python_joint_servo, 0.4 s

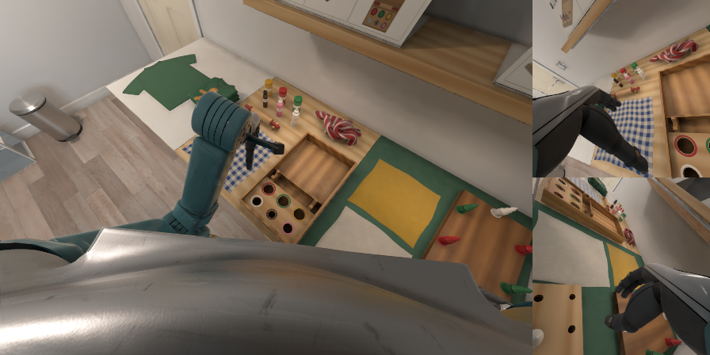R joints -56 0 68 123 89 -69 -70, 65 -473 128, 6 -6 -100, 98 20 5, 43, tips 15 18 124, 24 76 125, 7 76 125. L joints 23 -4 -33 130 -16 -115 24, 403 73 238, 0 0 -100, -100 0 0, 96, tips 15 12 123, 21 -106 124, 4 -106 125. Torso joints 354. Base. Camera 115 6 630, 45 4 -89, 10 -100 0
right.servo_j([-0.971, 0.002, 1.181, 2.153, 1.553, -1.206, -1.225])
right.gripper.move(0.043)
right.move_thumb(0.015, 0.018, 0.124)
right.move_index(0.024, 0.076, 0.125)
right.move_middle(0.007, 0.076, 0.125)
left.servo_j([0.394, -0.077, -0.581, 2.276, -0.274, -2.010, 0.417])
left.gripper.move(0.096)
left.move_thumb(0.015, 0.012, 0.123)
left.move_index(0.021, -0.106, 0.124)
left.move_middle(0.004, -0.106, 0.125)
torso.move(0.354)
base.move(0.000, 0.000, 0.000)

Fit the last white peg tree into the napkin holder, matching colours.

right.servo_j([-1.158, -0.208, 1.160, 2.137, 1.728, -1.139, -1.480])
left.servo_j([0.395, -0.078, -0.581, 2.275, -0.275, -2.011, 0.417])
